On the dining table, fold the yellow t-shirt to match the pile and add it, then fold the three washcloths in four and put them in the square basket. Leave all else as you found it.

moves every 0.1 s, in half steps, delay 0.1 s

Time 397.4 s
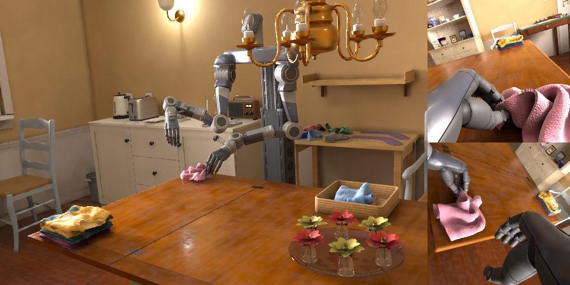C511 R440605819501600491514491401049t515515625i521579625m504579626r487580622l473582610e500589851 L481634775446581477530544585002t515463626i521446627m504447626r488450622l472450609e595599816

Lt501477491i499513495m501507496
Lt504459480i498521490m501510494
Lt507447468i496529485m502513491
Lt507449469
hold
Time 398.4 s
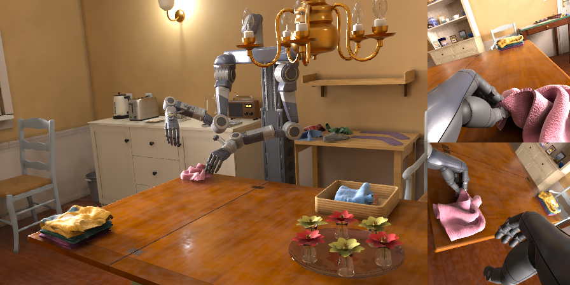C511 R440605819501600491514491401049t515515625i521579625m504579626r487580622l473582610e500589851 L481633775446581477530544585000t515460625i522446627m503450625r488453622l472451609e595599816

L509486493
L509484491
L511482491
L511482491
L513482489
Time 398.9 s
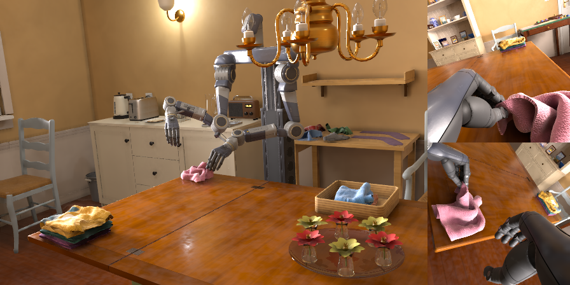C511 R440605819501600491514491401049t515515625i521579625m504579626r487580622l473582610e500589851 L483629773446581477530544585000t515460625i522446627m504451625r488453622l472451609e597598816

L514484484
R504498500 L516484484500504498500
R508500497500502500500 L518484480500508496500
R514500497500504500500 L520484476501510494500
R517500494498504500500 L521484474501514494500
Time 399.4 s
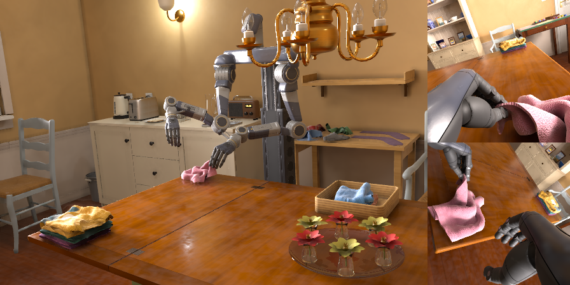C511 R441605818501600491513491401049t515515625i521579625m504579626r487580622l473582610e501589851 L488625768447583479534543584000t515460625i522446627m504451625r488453622l472451609e600598818

R519502492498504500500 L521482472501514494500
R519502492498506500500 L523484467501514492500
R521502490498508500500 L525486465501514492500
R525504489496508500500 L525486465501514492500
R525502489496508500500 L524486463501514492500
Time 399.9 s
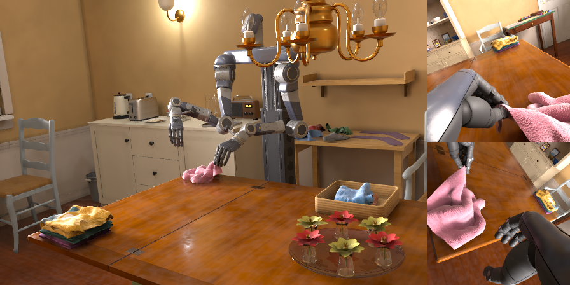C511 R446606815500599489507489401049t515515625i521579625m504579626r487580622l473582610e507591854 L494621759451586487548538579000t515460625i522446627m504451625r488453622l472451609e602598821

R525502489498508500500 L524488463501516492500
R527504487498508500500 L525488465501516492500
R527504487496508500500 L525488467501514494500
R527502489496508500500e525510528 L523490467499512494500
R529502489496508500500 L523492467499510494500
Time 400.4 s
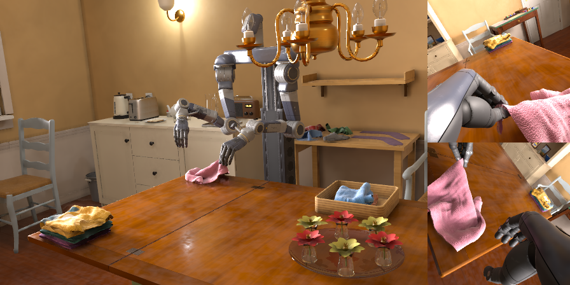C511 R453607812499599486499486401049t515515625i521579625m504579626r487580622l473582610e514595862 L501618749456590495560534572000t515460625i522446627m504451625r488453622l472451609e598598820

R529504487496508500500 L523492469499510494500
R527504487496508500500 L523492469499510494500
R527504487496508500500 L521492470500510496500
R527504489498508498500 L521492470500508496500
R527504489498508498500 L521494472499508494500
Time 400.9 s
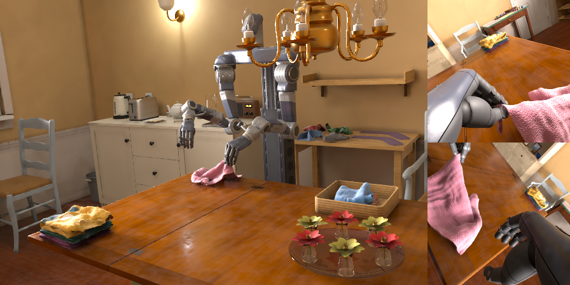C511 R461608808498599483492483402049t515515625i521579625m504579626r487580622l473582610e519598874 L507616741460592499568531566000t515459625i522446627m504451625r488453622l472451609e591599818

R527504487496508500500 L521494472499508494500
R525502489496508500500 L519494474498508496500
R523502492498508500500 L518496476500508496500e470496485
R523502492498506500500 L518496476500506496500
R521502490496506500500 L516496478500506496500
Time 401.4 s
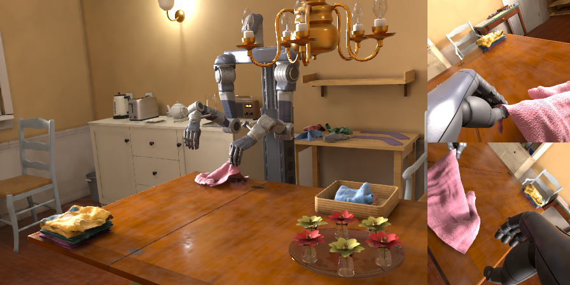C511 R467609805497598482484481403049t515515625i521579625m504579626r487580622l473582610e517599889 L512615733464593501575528561000t515459625i522446627m504451625r488453622l472451609e584598813

R517504492498506500500 L516498478500506496500
R517502494498504500500 L514496482500506496500
R515500494498504500500 L512496485
R510500497 L507498491500502498500
hold
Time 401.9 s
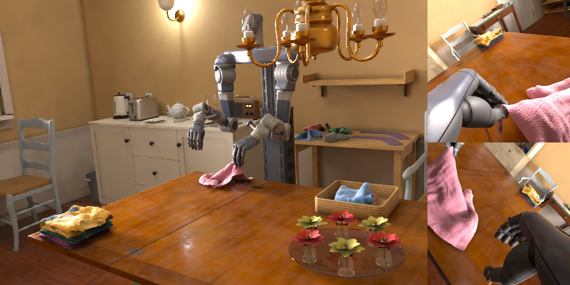C511 R472610802496598480480480404049t515515625i521579625m504579626r487580622l473582610e513598897 L516615728467594502578526557000t515459625i522446627m504451625r488453622l472451609e579597809

hold
hold
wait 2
L500500504
hold
hold
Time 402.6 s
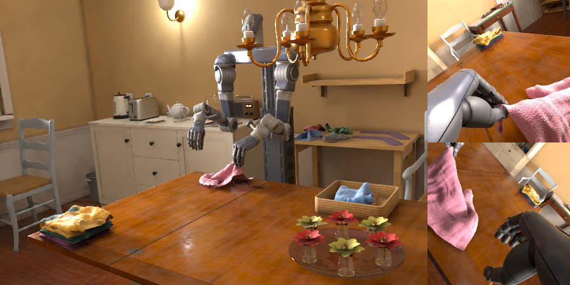C511 R472610802496598480480480404049t515515625i521579625m504579626r487580622l473582610e513598897 L515615728468595502578525557000t515459625i522446627m504451625r488453622l472451609e578597808

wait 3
B500504501
B501514502
B501527505
L508500495500500502500 B501540507
L509502493 B502550509
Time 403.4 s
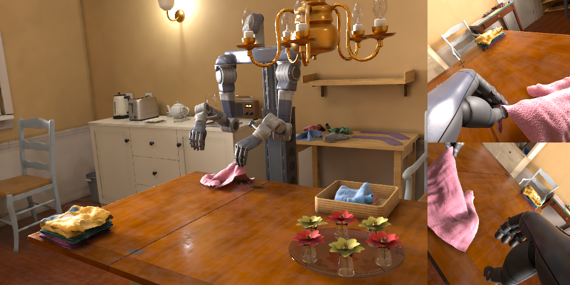C511 R475610798496598479480479404049t515515625i521579625m504579626r487580622l473582610e517598893 L520615724468595501578525557000t515459625i522446627m504451625r488453622l472451609e583597804

B502557510
B502559510
B502558510
B502554510
B501547509
